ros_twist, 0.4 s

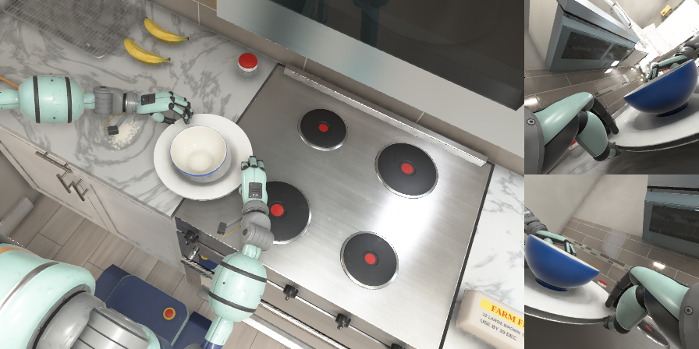R 589 -198 62, 57 39 -72, 66 30 68, 17, tips 12 27 124, 21 55 124, 4 64 124, -13 58 121. L 645 31 65, 34 -59 -73, -44 59 -68, 17, tips 13 -24 124, 21 -52 123, 4 -61 124, -12 -55 122. Camera 80 -403 1079, 45 14 -88, 46 -88 10

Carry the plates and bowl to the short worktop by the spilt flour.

right_twist: {linear: {x: 0.016, y: 0.217, z: -0.001}, angular: {x: -0.01, y: 0.00, z: -0.02}}
right_gripper: {position: 0.002}
right_thumb: {thumb_x: 0.000, thumb_y: 0.000, thumb_z: 0.000}
right_index: {index_x: 0.000, index_y: 0.000, index_z: 0.000}
right_middle: {middle_x: 0.000, middle_y: 0.000, middle_z: 0.000}
right_ring: {ring_x: 0.000, ring_y: 0.000, ring_z: 0.000}
left_twist: {linear: {x: 0.025, y: 0.214, z: -0.003}, angular: {x: 0.00, y: 0.00, z: -0.03}}
left_gripper: {position: 0.002}
left_thumb: {thumb_x: 0.000, thumb_y: 0.000, thumb_z: 0.000}
left_index: {index_x: 0.000, index_y: 0.000, index_z: 0.000}
left_middle: {middle_x: 0.000, middle_y: 0.000, middle_z: 0.000}
left_ring: {ring_x: 0.000, ring_y: 0.000, ring_z: 0.000}
